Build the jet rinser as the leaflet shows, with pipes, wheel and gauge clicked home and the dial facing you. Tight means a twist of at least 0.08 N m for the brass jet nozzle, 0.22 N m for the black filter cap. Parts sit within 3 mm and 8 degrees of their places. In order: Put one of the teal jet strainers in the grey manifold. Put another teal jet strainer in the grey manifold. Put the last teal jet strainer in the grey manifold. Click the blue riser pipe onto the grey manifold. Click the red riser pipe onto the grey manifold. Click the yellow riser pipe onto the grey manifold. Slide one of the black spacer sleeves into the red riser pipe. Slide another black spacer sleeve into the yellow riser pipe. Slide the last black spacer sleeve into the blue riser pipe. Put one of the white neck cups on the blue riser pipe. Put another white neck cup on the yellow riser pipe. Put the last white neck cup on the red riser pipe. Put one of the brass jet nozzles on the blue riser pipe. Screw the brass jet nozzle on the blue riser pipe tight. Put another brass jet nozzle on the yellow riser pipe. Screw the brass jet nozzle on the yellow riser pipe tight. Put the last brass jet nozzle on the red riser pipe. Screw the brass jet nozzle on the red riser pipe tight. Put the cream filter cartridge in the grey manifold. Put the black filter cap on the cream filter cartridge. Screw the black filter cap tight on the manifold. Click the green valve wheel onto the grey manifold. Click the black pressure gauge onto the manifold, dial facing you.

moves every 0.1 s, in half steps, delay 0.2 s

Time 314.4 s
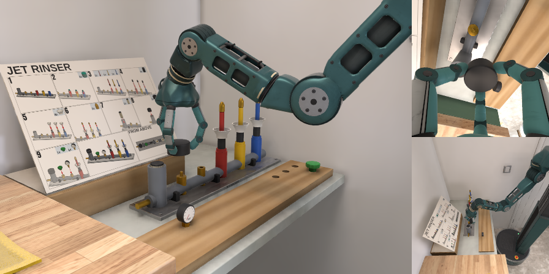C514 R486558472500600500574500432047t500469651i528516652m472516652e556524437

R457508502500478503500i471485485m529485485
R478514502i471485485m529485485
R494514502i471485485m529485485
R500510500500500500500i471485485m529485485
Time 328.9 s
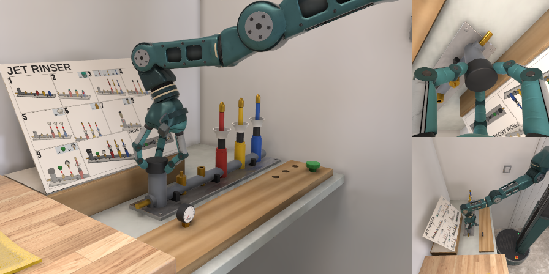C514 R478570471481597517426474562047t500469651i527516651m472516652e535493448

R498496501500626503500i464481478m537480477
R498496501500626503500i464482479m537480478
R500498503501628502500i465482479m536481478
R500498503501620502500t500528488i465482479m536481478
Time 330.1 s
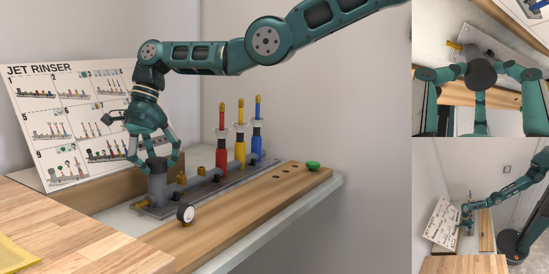C514 R477570472516597520560475575048t500467651i528516651m472516652e539500447

R503498500500490500500t500499500i501501500m499501500
R504500499501450502500t500499499i501501499m498501499
R504500499501408502500t500496500i505503500m495503500
R505502496500382500500t500495500m495503500
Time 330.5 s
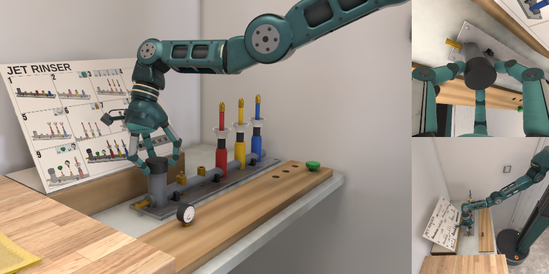C514 R477569472514597522550474583054t500463652i530517652m470517652e538499447

R504500499500376500500t500494501
R504500499500376500500t500498501i502501500m497501500
R504500502499376498500i502501500
R503498500499376498500
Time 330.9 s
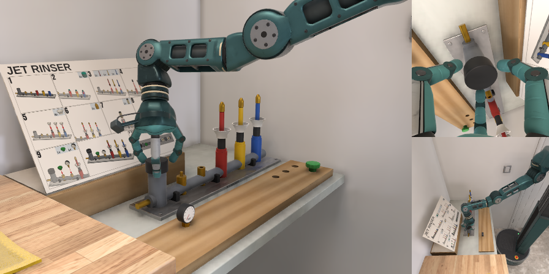C514 R478570472492596526471473592065t500458652i534520652m465520652e537497448

R504498502500376500500
R504500502500376500500
R503500503500376500500
R498498504500376500500
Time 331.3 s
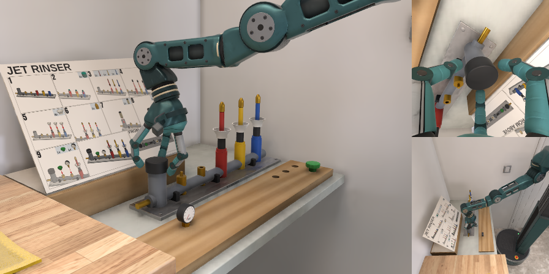C514 R478570472476596510411474537065t500459652i536521652m464520652e536495448

R500500503500376500500
R497498503502376499500
R498500501502374499500
R497500503500374500500
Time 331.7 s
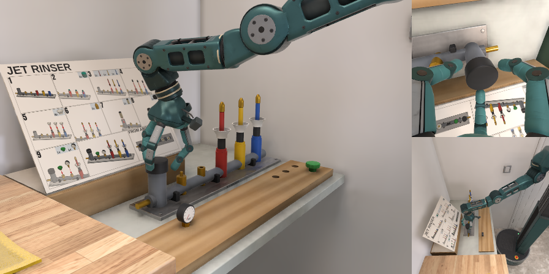C514 R478570472477596488414474456066t500459652i536521652m464521652e536496447

R497502503500376500500
R496500501500376500500
R494500500501376502500
R496500498501376502500
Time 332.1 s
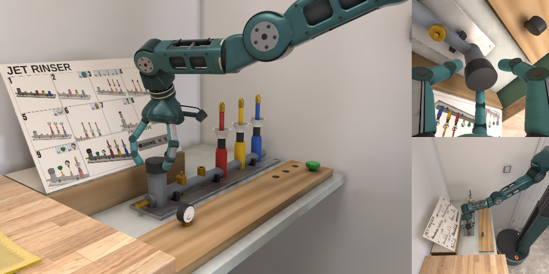C514 R478570473495596474479473406066t500459652i536521652m464521652e537499446

R496500498500376500500
R496500498500376500500
R497500500501384502500
R498500501501424502500
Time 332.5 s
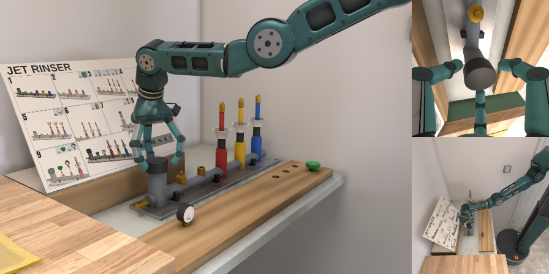C514 R477570472517596479559473424066t500459652i536521652m464521652e539501446

hold
hold
R501500502500500500500
hold
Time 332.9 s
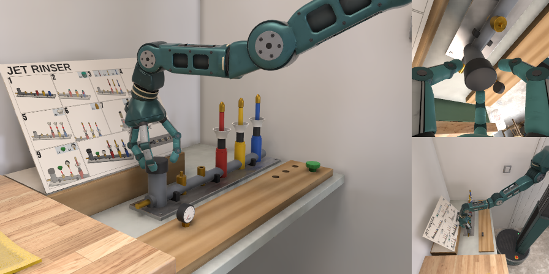C514 R477570472522597486581474448066t500459652i536521652m464521652e539502446

hold
Rt500503500i498499500m502499500
R502500499500502500500t500505500i493496500m504498500
Rt500505500i495497500
R500500500500502500500t500505500m504498500
R500500500500502500500t500505500i496498500m504498500
Rt500501500m504498500
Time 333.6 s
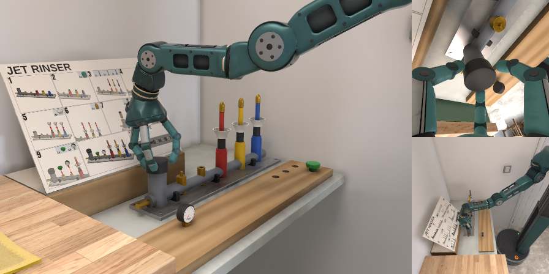C514 R477570472522597486581474447057t500463652i531518652m467519652e540503446

R500500500500502500500t500506498i493496498m507496498
R500500500500510500500t500521492i477487489m524486489
R501500502500548500500t500533485i464479478m537478478
R504498502500588500500t500533484i463479476m538478476
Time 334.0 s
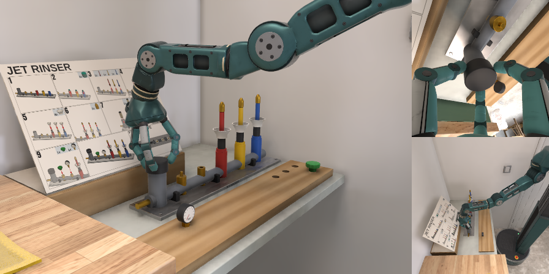C514 R477570472522597486580474446051t500466652i528516652m470517652e539502446

R507498502500614500500t500530486i465480478m536479478
R506496500499622498500t500528487i467481480m535480479
R506496500499626498500t500527488i468482481m533481481
R506496500500624500500t500526489i469482482m533481482
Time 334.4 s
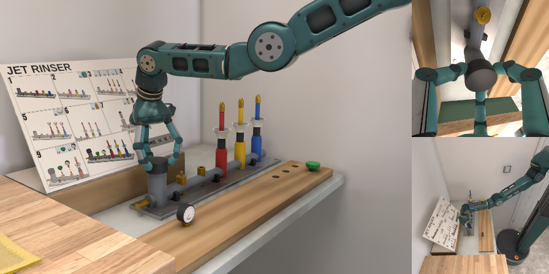C514 R477570472509597476534475409047t500468651i527516651m471517652e539502445

R504496499500626500500i469482483m532481482
R504496499498626501500t500525489i470483483
R504496499498624501500t500525490m532482483
R503496497498624501500i470483484m531482483
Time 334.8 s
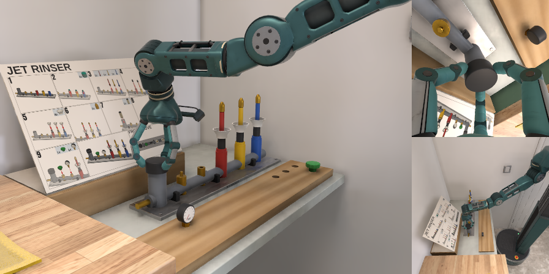C514 R478570472487597478452475416047t500468651i527516651m471517652e537499446

R503496497497626500500t500524490
R502496499498626501500
R502496499498624501500
R500496497498626501500
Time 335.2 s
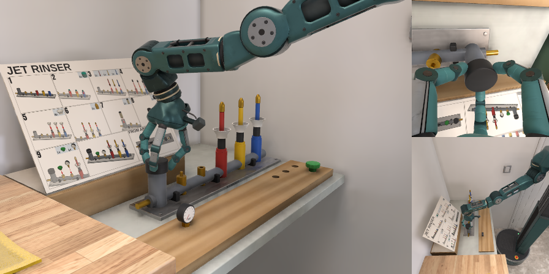C514 R478570472475597496405475483047t500468651i527516651m471517652e535494447

R499496498498626501500
R500496500500626503500
R500496500500626503500
R498496501500626503500
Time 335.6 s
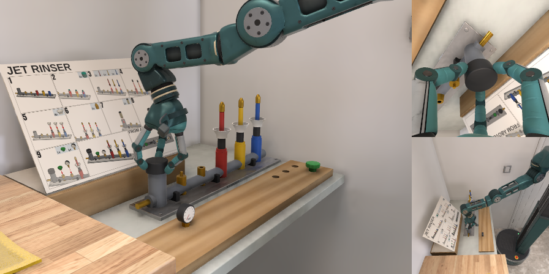C514 R478570471479597515419475553047t500468651i527516651m471517652e534491448

R498498501500626503500
R500498503501626502500t500523491i471484484m530483484
R500496503501626502500
R500498503500618500500
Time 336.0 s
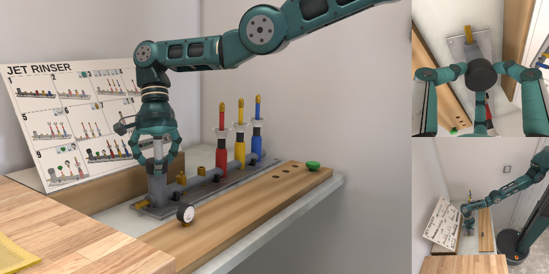C514 R477570471500597526500474597047t500468651i527516652m472516652e537497448

R501498502500578503500
R503496500500534503500
hold
R503498500502500499500
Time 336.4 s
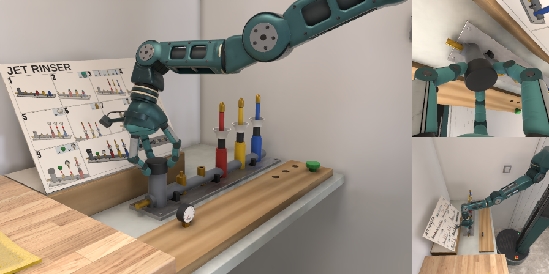C514 R477570472516597520559475576047t500468651i527516651m472516652e539500447

hold
hold
Rt500518494i478488490m523487490
Rt500506498i492496497m508495497
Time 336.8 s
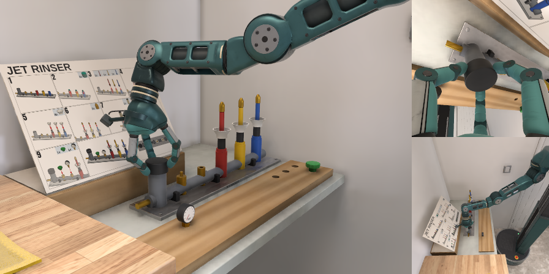C514 R477570472516597520560474575047t500468652i527516651m472516652e538499447

R504496499500498500500t500499500i501500500m499500500
R504498499500488500500t500499500
R504498499500450500500t500499500i501501500m499501500
R506498498501408502500t500499500i501501500m498501500
R506500498501384502500t500496500i505503500m495503500
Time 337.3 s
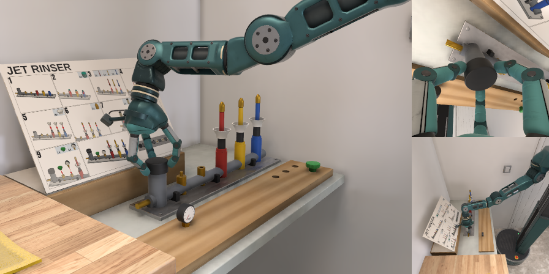C514 R477570472515597521556474579052t500465652i530517652m470517652e538499448

R506502498500376500500t500494500i506503500
R506500500500374500500i505503500m496502500
R504498502500374500500t500498500
R504500502500376500500i501500500
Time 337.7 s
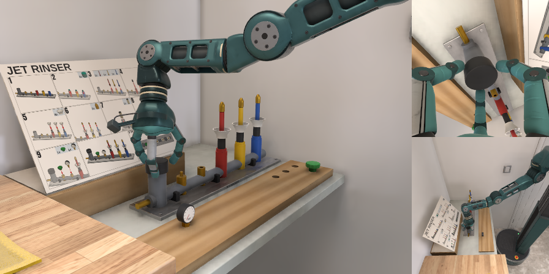C514 R478570472495596526482474595063t500460652i534520652m466520652e537496448

R501498502500376500500
R503498503500376500500
R503498503502376499500
R500500503502376499500
